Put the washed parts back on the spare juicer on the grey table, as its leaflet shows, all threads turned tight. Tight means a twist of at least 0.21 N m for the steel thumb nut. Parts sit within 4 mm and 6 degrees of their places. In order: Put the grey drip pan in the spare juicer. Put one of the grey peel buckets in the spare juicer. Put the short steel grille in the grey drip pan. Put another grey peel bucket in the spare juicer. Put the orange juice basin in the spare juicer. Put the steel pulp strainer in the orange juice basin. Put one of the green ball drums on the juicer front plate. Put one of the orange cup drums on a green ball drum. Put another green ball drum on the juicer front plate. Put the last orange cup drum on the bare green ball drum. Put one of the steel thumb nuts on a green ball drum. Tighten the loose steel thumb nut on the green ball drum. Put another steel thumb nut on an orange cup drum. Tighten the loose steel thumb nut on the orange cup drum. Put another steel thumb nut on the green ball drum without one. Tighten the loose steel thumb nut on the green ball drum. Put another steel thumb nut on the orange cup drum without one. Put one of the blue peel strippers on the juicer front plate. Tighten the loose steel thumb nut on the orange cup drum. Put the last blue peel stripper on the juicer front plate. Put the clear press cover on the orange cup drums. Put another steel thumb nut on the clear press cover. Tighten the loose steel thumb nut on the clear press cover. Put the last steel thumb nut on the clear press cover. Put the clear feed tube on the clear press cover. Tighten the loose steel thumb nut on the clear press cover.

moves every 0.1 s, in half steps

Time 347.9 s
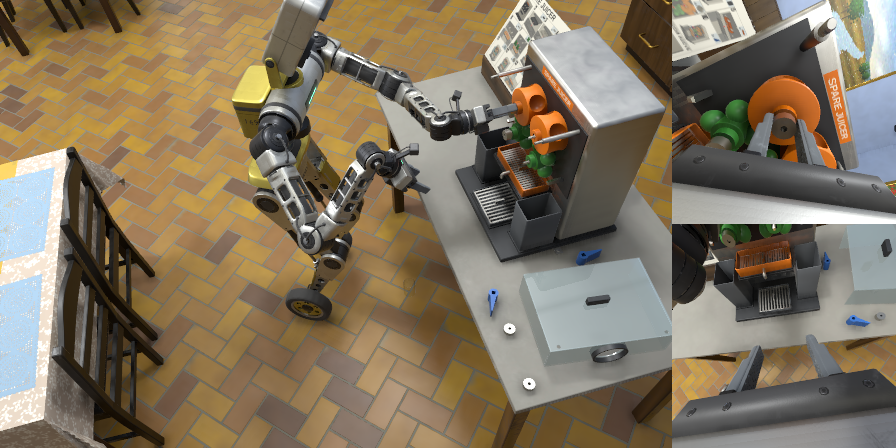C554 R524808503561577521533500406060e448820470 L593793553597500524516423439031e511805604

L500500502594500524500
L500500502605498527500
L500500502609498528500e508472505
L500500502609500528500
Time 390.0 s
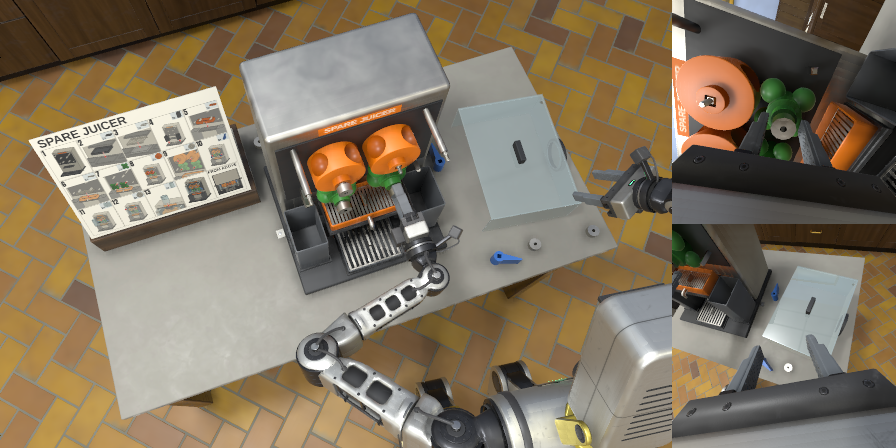C570 R633775369454577545570500571060e696787316 L532786372468500595516598506043e491781278

L500500500535500392500e512536486
L500500500535500392500
L500500500537500394500
L500500500537500394500e520542482
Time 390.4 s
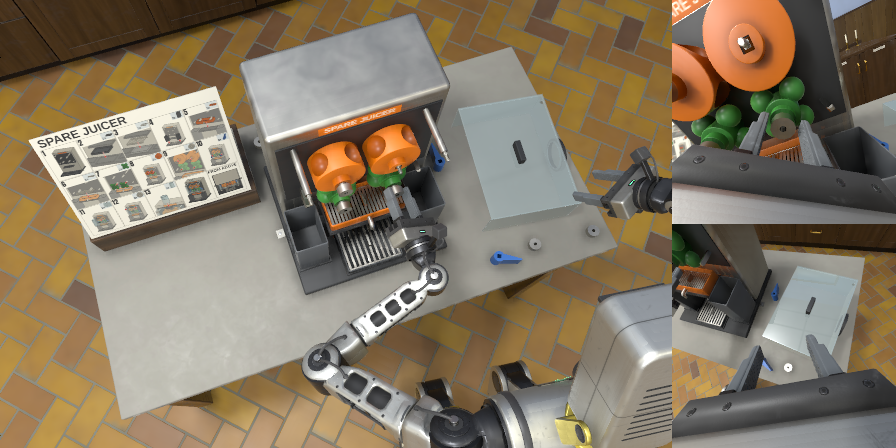C570 R633775369454577545570500571060e696787316 L532786372468500595582550528043e494791274

L500500500535500392500
L500500500535500392500e524542482
L500500498537500392500
L500498500537500392500e534546480
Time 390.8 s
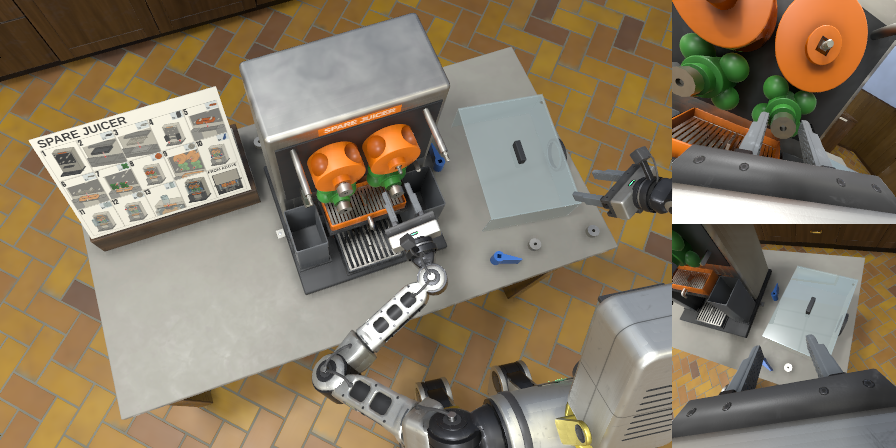C570 R633775369454577545570500571060e696787316 L532785372468500595589466530043e499800270

L500500500535500396500
L500500500530500412500e536538484
L500502500524500432460
L500500500514500462460
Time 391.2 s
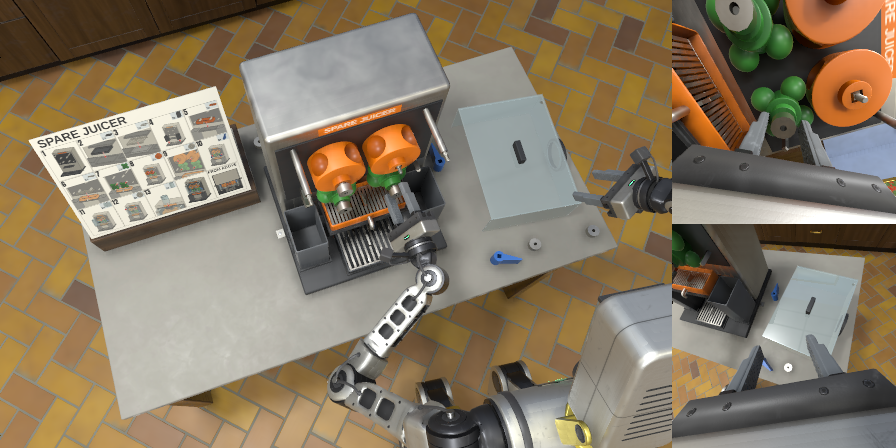C570 R633775369454577545570500571060e696787316 L532785372468500595546413516043e507809266

L500500498504498488460
L500500500500500500490
L500500500498500508490
L500498500488500538490e478480510
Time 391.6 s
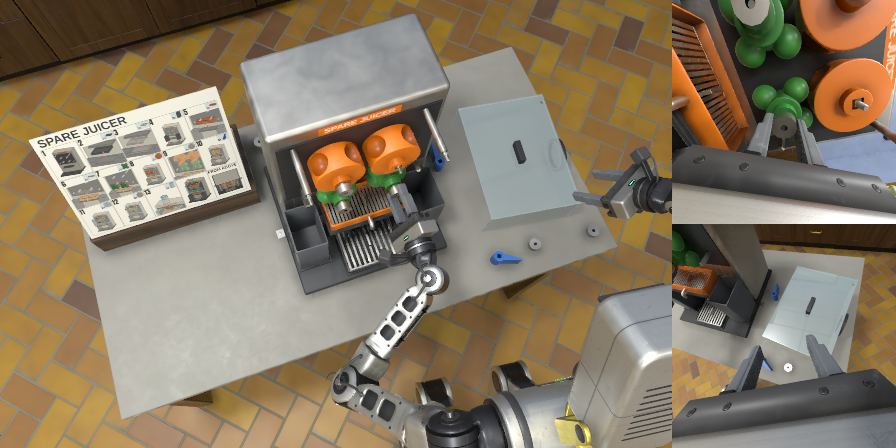C570 R633775369454577545570500571060e696787316 L532786372468500595543411515031e508810266

L500498500476500570500
L500498500468500592500e460456520
L502498500465500604500
L502498500465500608500e464450522
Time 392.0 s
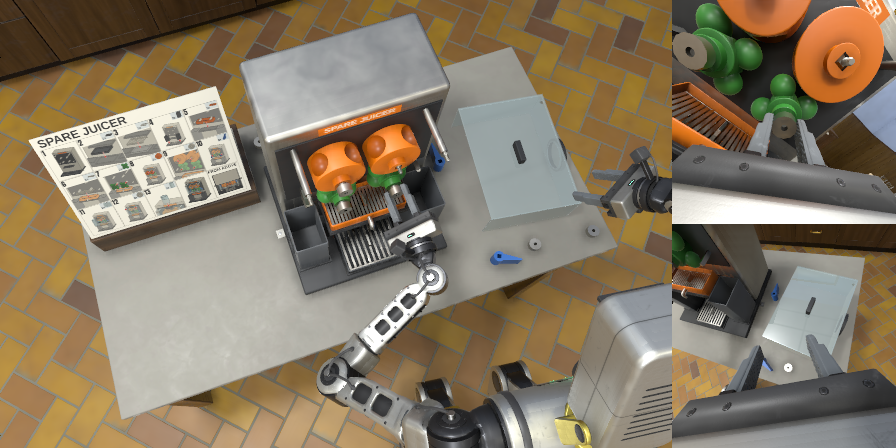C570 R632775369454577545570500571060e696787316 L531786372468500595587461530031e500801269

L502498500465500606500
L502498500465500606500
L504498500463500608500e478454522
L504498500463500608500
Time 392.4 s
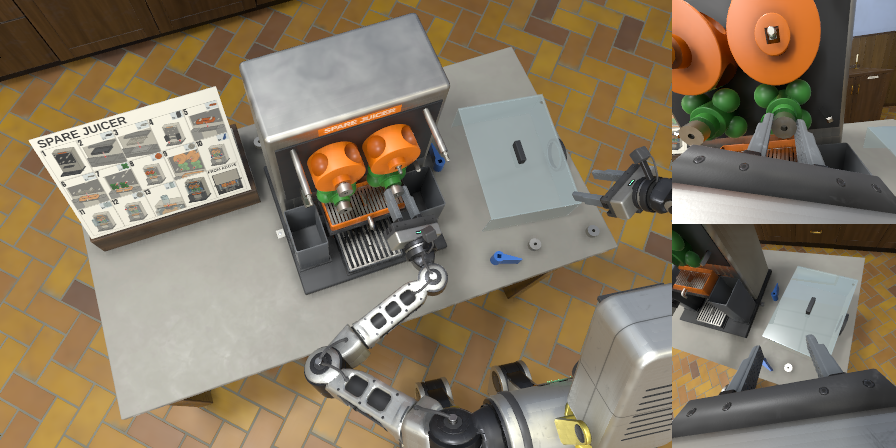C570 R632775369454577545570500571060e696787316 L531786372467500595585545529031e494791274

L504500500463502608500
L504500502465502608500e486456520
L504500502465502608500
L504500502463500608500
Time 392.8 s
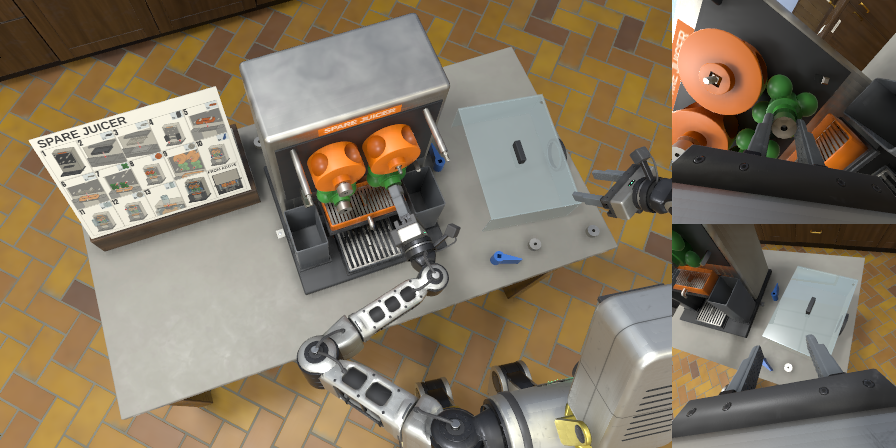C570 R632775369454577545570500571060e696787316 L531785372468499595522597508031e491781278

L504502502463500606500
L504502502463502606500e494458518
L504502502463502608500
L504504502463500608500
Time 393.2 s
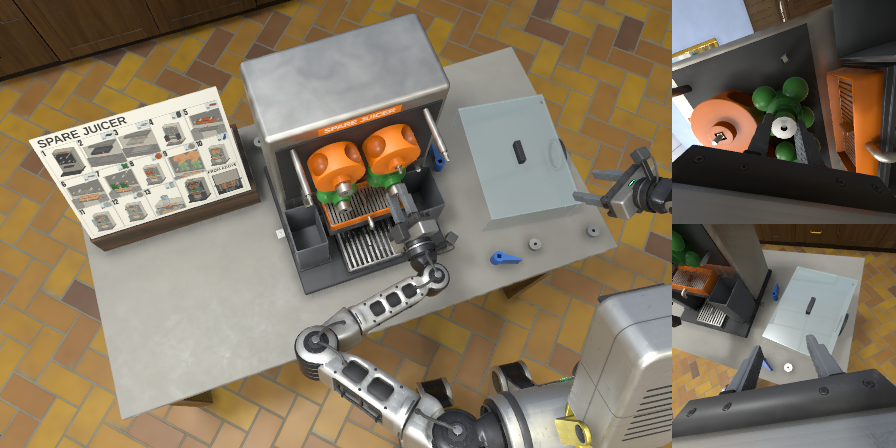C570 R632775369454577545570500571060e696787316 L531785372468499595444581481031e489773281

L504504500463500608500e500458520
L504504500461500608500
L504504500461500606500
L502504500463500606500e508458520
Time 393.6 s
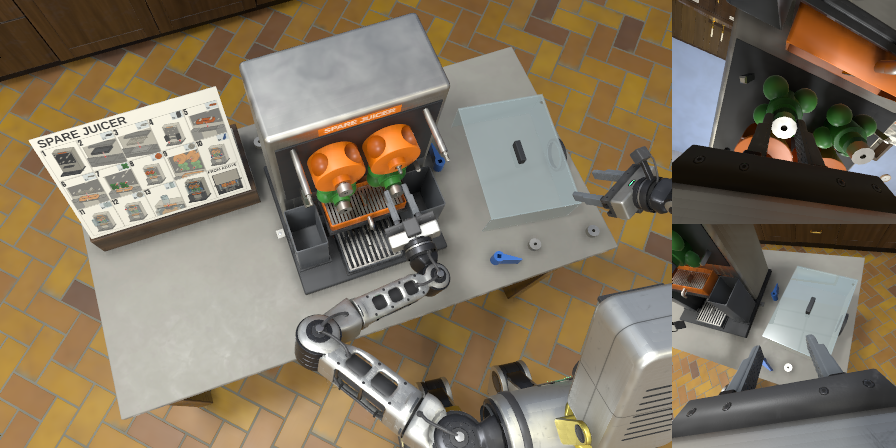C570 R633775369454577545570500571060e696787316 L531785372468499595406507468031e490764285

L502504500463500608500
L502504500461500608500e512450522
L500504500463498604500
L500504500468498588500
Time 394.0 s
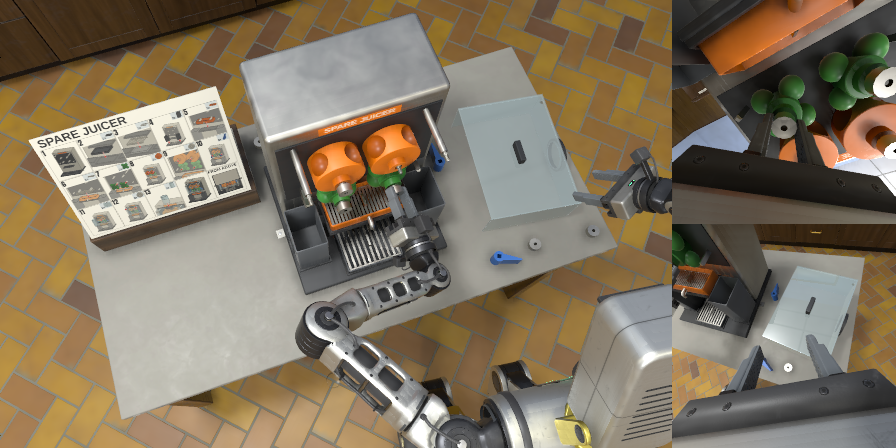C570 R633775369454577545570500571060e696787316 L531785372468500595433429477031e492753290

L500504500476498568500
L500502500486498538500
hold
hold
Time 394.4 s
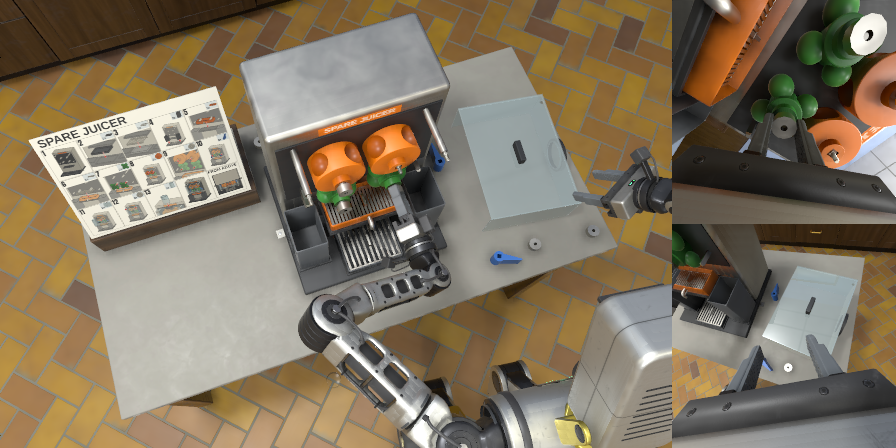C570 R633775369454577545570500571060e696787316 L531785372468500595460409486031e494749291

L500502500500500500512
hold
hold
hold
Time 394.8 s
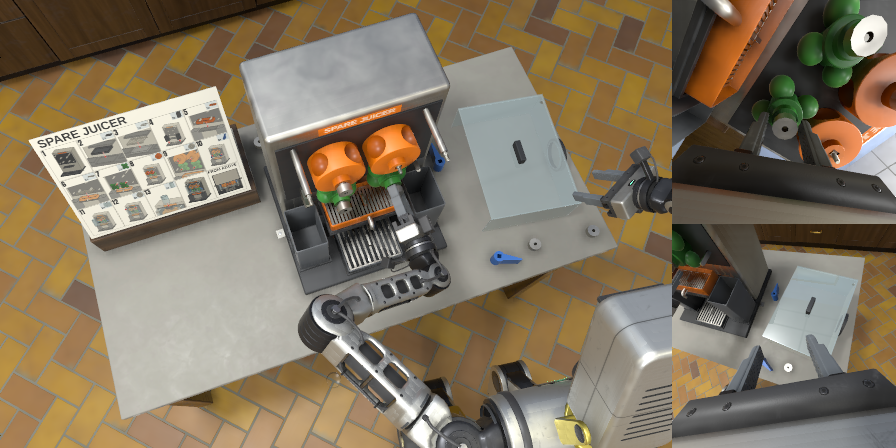C570 R632775369454577545570500571060e696787316 L531786372468500595460409487043e494749291

L500500500502500494500
L500500500512500464500
Re500500498 L500500500524500428500e490530488
L500500500532500406500
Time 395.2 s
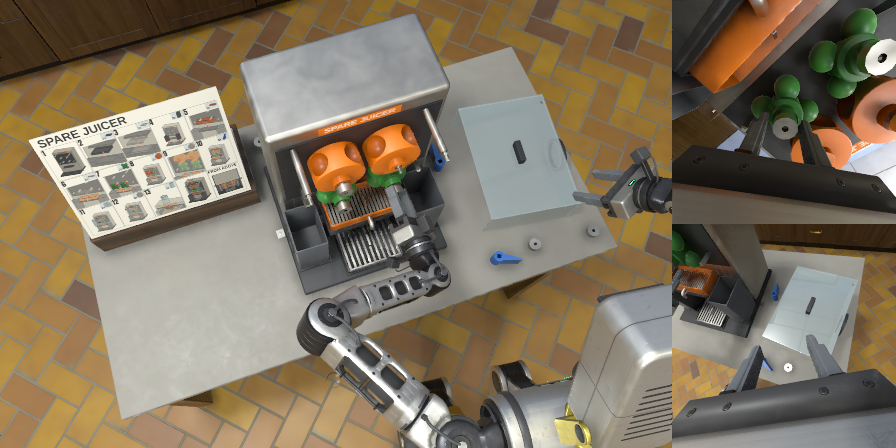C570 R633775369454577545570500571060e696787316 L532786372468500595437425479043e492753290

L500500500535500398500
L500500500537500394500e490544482
L500500500537500392500
L502500500535500392500
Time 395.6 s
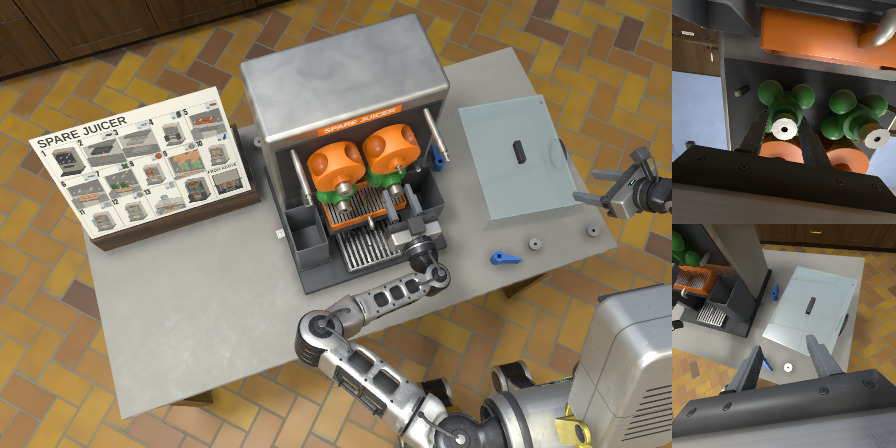C570 R633775369454577545570500571060e696787316 L532786372468500595405501468043e490763286

L500500500535500392500
L500498500537500392500e500538484
L500500500537500394500
L500500500537500394500
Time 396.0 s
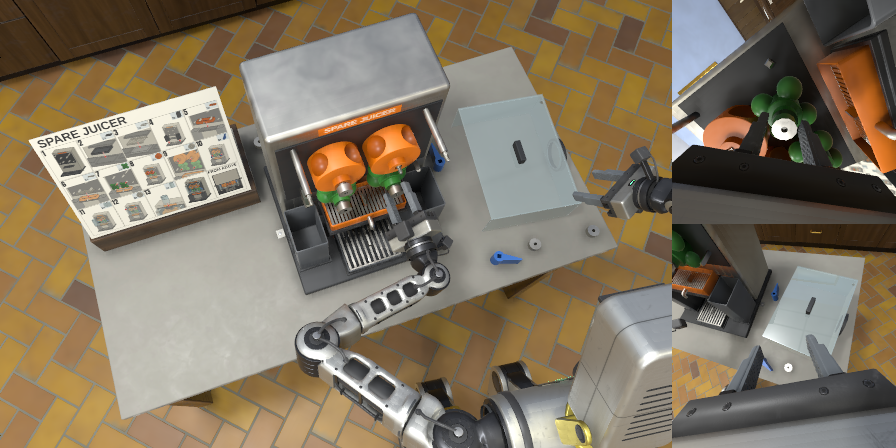C570 R633775369454577545570500571060e696787316 L532786372468500595439577480043e489772282

L500500500535500392500e504540484
L502498500535500392500
L502500500535500392500e508536486
L500500500537500392500
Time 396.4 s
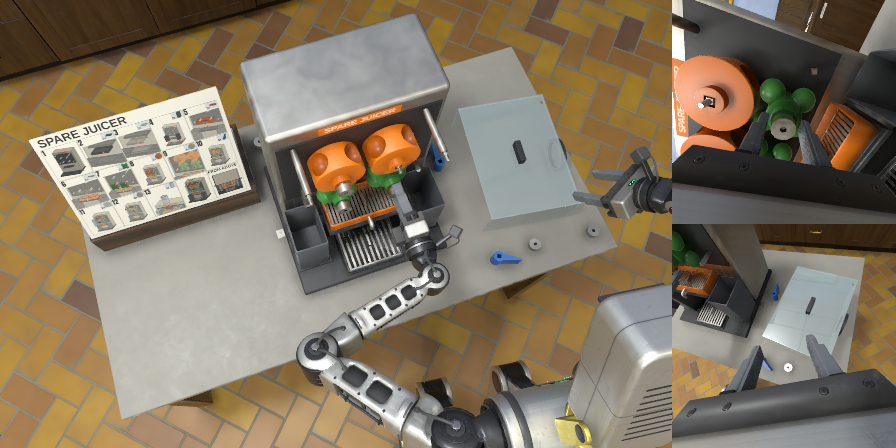C570 R633775369454577545570500571060e696787316 L532786372468500595517598505043e491781278

L500500500537500394500
L500502500535500394500e514540484
L500500500535500392500
L502498500537500392500e518540482
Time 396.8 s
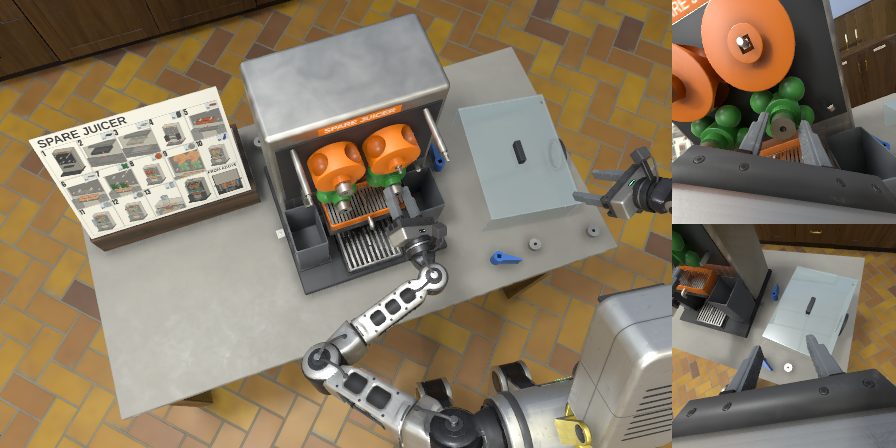C570 R633775369454577545570500571060e696787316 L532786372468500595582550527043e494790274

L500500498537500392500
L498500500537500392500
L500500500535500394500e528544482
L500500500535500394500
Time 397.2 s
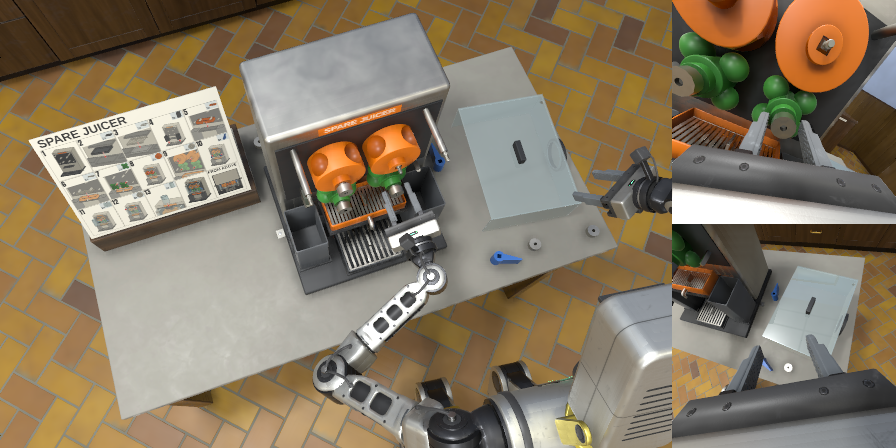C570 R632775369454577545570500571060e696787316 L531786372468500595589467530043e499800270

L500500500535500396500e538546480
L500500498532500410500
L500500500524500432460e530530488
L500500500512500462460
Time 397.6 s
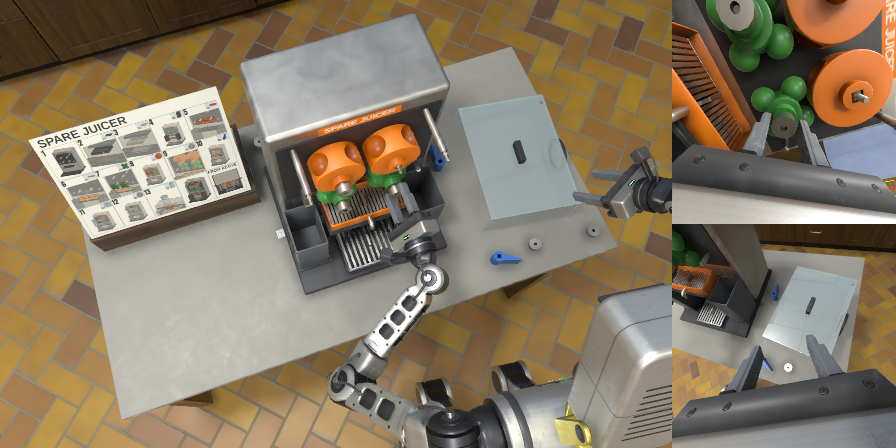C570 R633775369454577545570500571060e696787316 L531786372468500595547413516031e507809266

L500500500504500488490
L500500500500500498490
L500500500498500506490
L500500500488500538500
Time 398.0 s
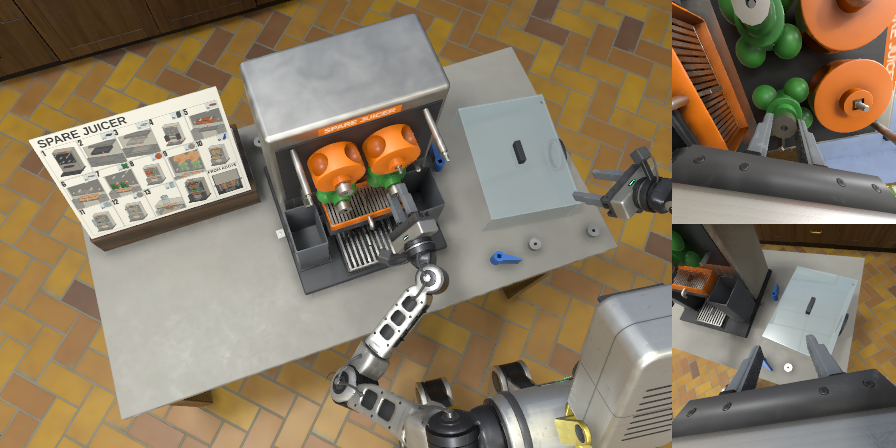C570 R633775369454577545570500571060e696787316 L531786372468500595543411515031e508809266

L500500500476500572500e466464516
L500498500468500594500
L500498502467500604500e462452522
L502498502465500606500
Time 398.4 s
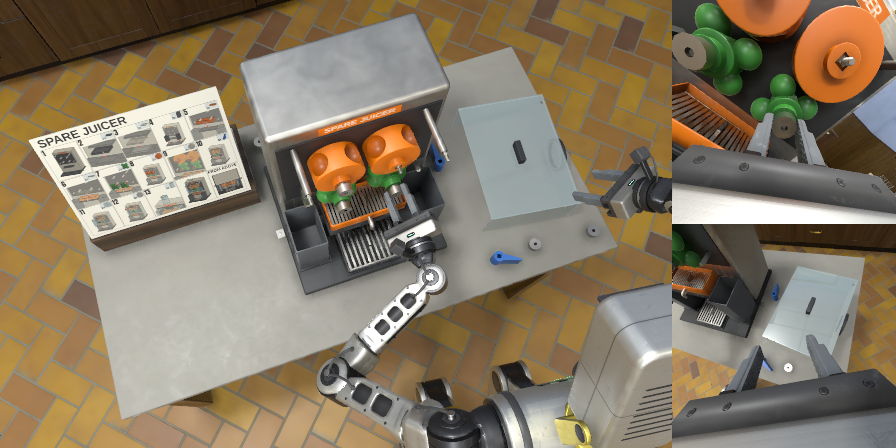C570 R632775369454577545570500571060e696787316 L531786372468500595587461530031e500801270

L502498502465500608500e470452522
L502498502465500608500
L502498502463500608500
L504498502463500608500e482454524
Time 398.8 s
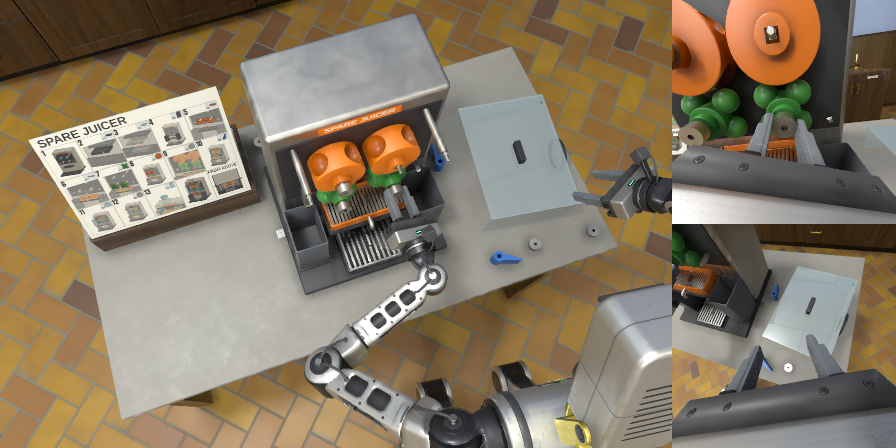C570 R632775369454577545570500571060e696787316 L531786372468500595585545529031e494791274

L504500502465500608500
L504500502465502606500
L504500502465502608500e490458520
L504500502463500608500
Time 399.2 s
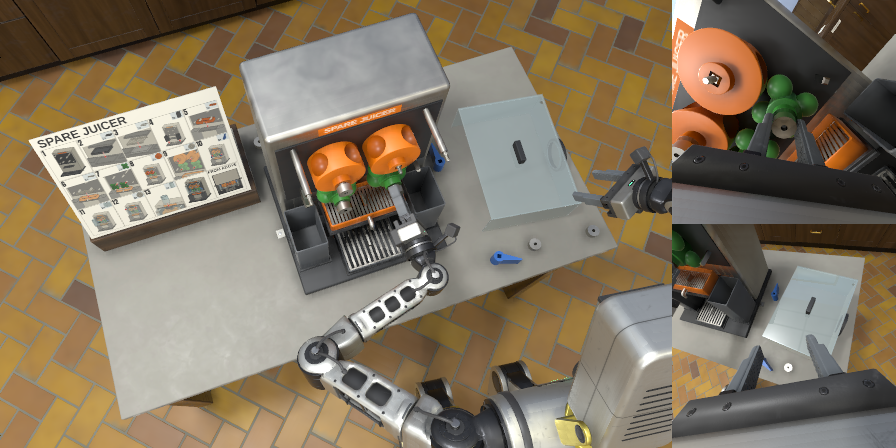C570 R632775369454577545570500571060e696787316 L531785372468500595522597508031e491781278

L504502502463500608500
L504502502463502608500e494458518
L504502502463502606500
L504504502463502606500
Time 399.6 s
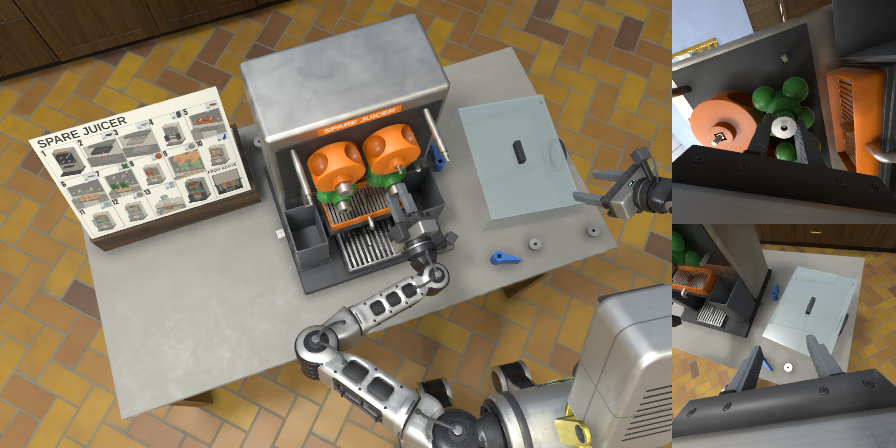C570 R633775369454577545570500571060e696787316 L531785372467499595444581481031e489773282

L504504502463500608500e502456522
L504504502463500608500
L502504502461500608500
L502504502461500608500
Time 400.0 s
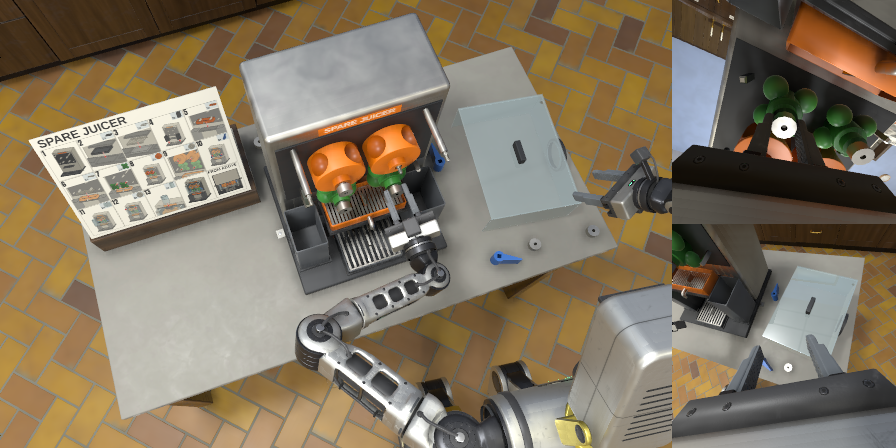C570 R633775369454577545570500571060e696787316 L531785372468499595406507468031e490764285

L502504502461500606500e508452520
L500504502463500606500
L500504500463500604500
Re500502500 L500502500468500590500e516456520
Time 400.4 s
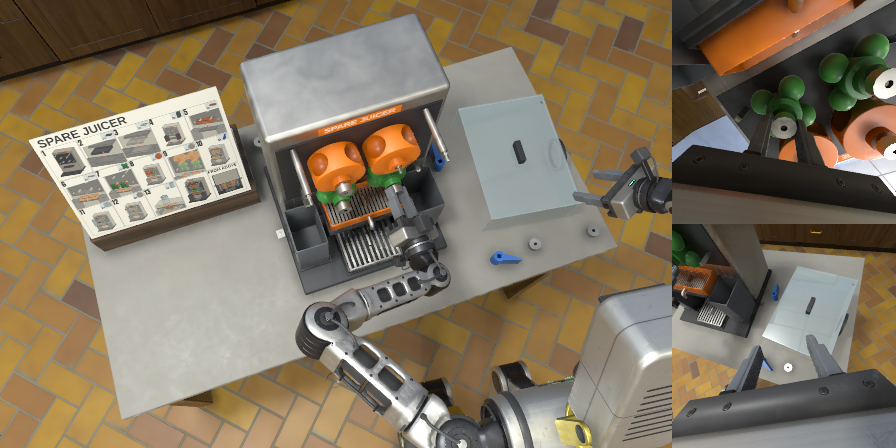C570 R633775369454577545570500571060e696787316 L531785372468500595433429477031e492754290

L500502500476500568500
L500502500486500538500
hold
hold
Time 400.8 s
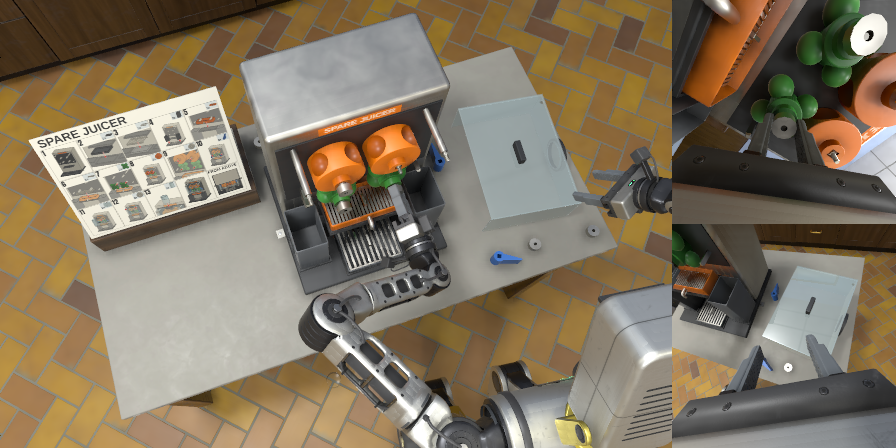C570 R633775369454577545570500571060e696787316 L531785372468500595460409486031e494749292

L500502500500500500512
hold
hold
hold
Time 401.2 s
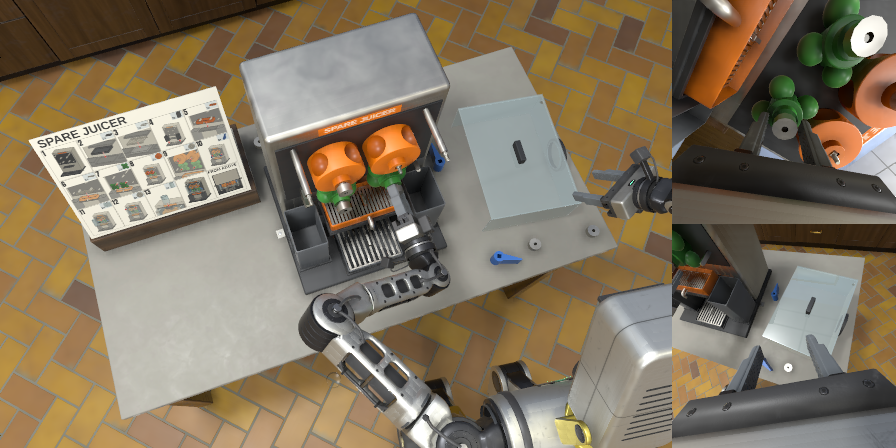C570 R632775369454577545570500571060e696787316 L531786372468500595460409487043e494749292

L500498500502500494500
L500500500512500462500
L500500500524500428500
L500500500532500408500
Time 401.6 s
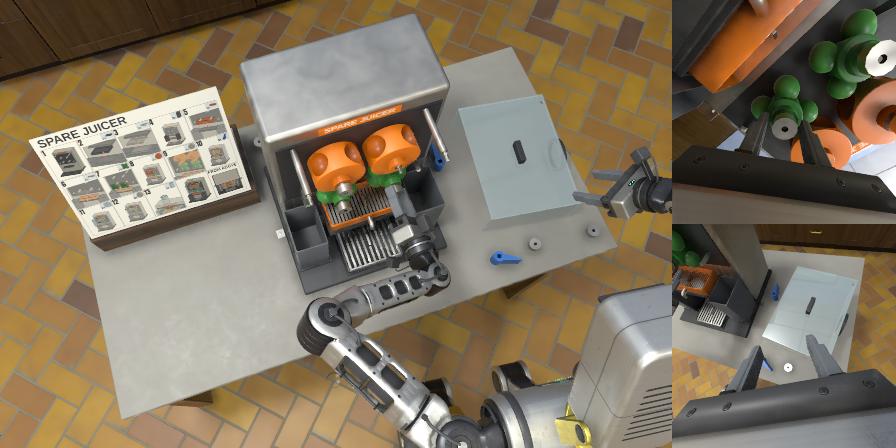C570 R633775369454577545570500571060e696787316 L531786372468500595437426479043e492753290

L500500500535500398500e490542484
L502500502537500394500
L500500502537500392500
L500500500535500392500
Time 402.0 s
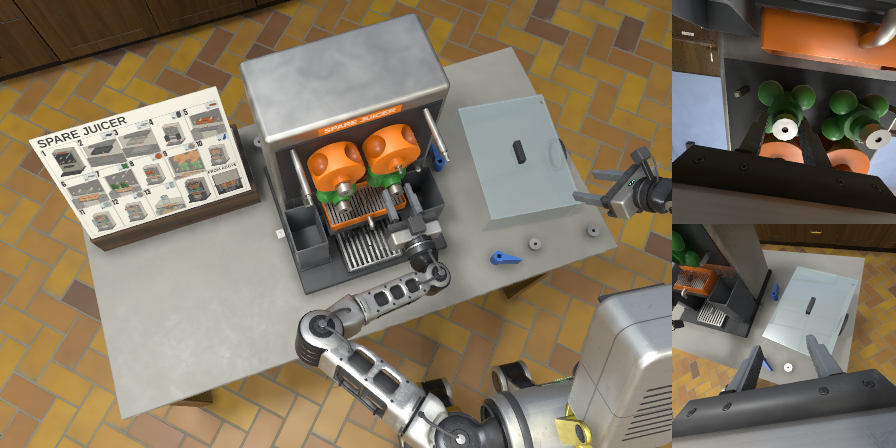C570 R633775369454577545570500571060e696787316 L531786373468500595405501468043e490763286

L500500500535500392500e496540482
L502500500537500392500
L502500500537500394500
L500500500535500394500e502538484
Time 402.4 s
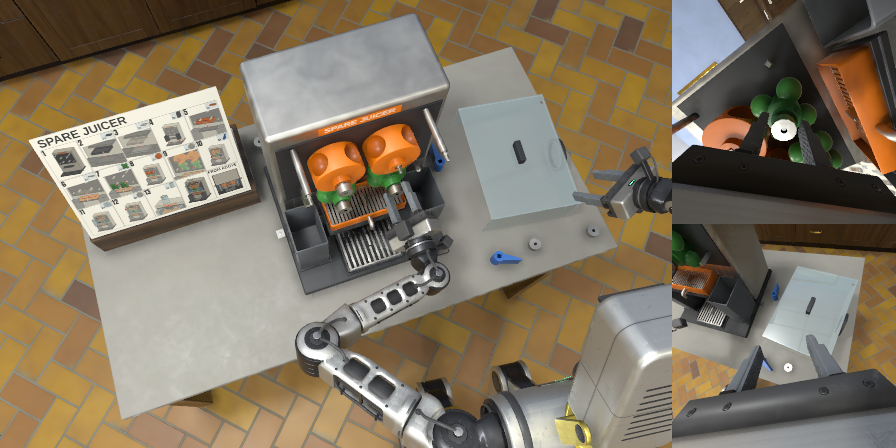C570 R633775369454577545570500571060e696787316 L532786373468500595439577480043e490773282

L500498500537500392500
L500500500537500392500e506538484
L500500500535500392500
L502498500535500392500
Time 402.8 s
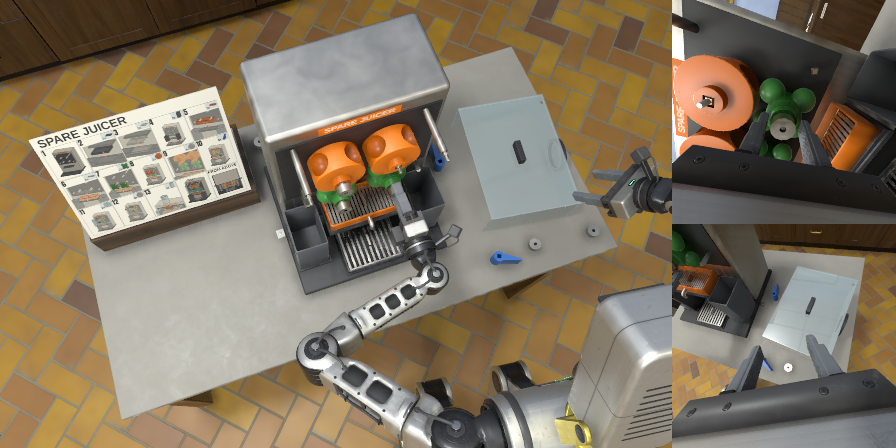C570 R633775369454577545570500571060e696787316 L531786373468500595517598506043e491781278

L502500498537500394500e512538484
L500500498537500394500
L498500500535500392500
L500500500535500392500e518542484
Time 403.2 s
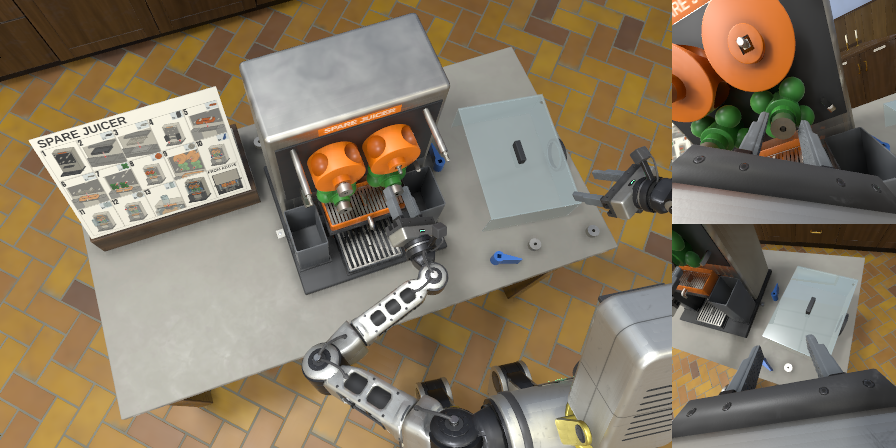C570 R632775369454577545570500571060e696787316 L531786373468500595582550528043e494790274

L500500500537500392500
L500500500537500392500e526544482
L500500500535500394500
L500500500537500394500e534544480
